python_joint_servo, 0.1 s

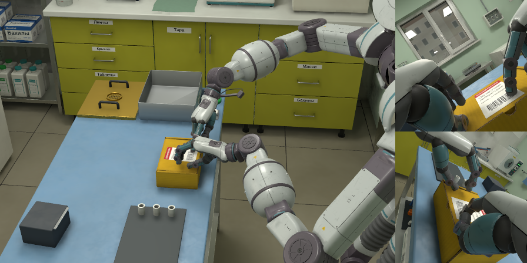R joints 70 62 -71 101 -81 38 142, 670 -233 63, 10 16 -98, 48 85 19, 0, tips 44 96 117, 40 137 149, 7 50 80. L joints 54 29 -68 114 -18 -67 71, 694 -55 86, 57 -10 -82, -81 13 -58, 19, tips 22 -54 151, 30 -93 155, 6 -93 154. Torso joints 534. Base. Camera 511 1496 1247, 8 -83 -55, -100 -10 0
right.servo_j([1.215, 1.083, -1.245, 1.765, -1.413, 0.667, 2.484])
right.gripper.move(0.000)
right.move_thumb(0.044, 0.096, 0.117)
right.move_index(0.040, 0.137, 0.149)
right.move_middle(0.007, 0.050, 0.080)
left.servo_j([0.935, 0.502, -1.180, 1.981, -0.318, -1.173, 1.239])
left.gripper.move(0.019)
left.move_thumb(0.022, -0.054, 0.151)
left.move_index(0.030, -0.093, 0.155)
left.move_middle(0.006, -0.093, 0.154)
torso.move(0.534)
base.move(0.000, 0.000, 0.000)

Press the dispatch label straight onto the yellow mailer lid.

right.servo_j([1.242, 1.116, -1.232, 1.803, -1.412, 0.707, 2.510])
right.move_thumb(0.044, 0.097, 0.117)
right.move_index(0.041, 0.132, 0.151)
left.servo_j([0.938, 0.500, -1.179, 1.981, -0.314, -1.178, 1.234])
left.gripper.move(0.024)
left.move_thumb(0.022, -0.049, 0.153)
left.move_index(0.030, -0.093, 0.154)
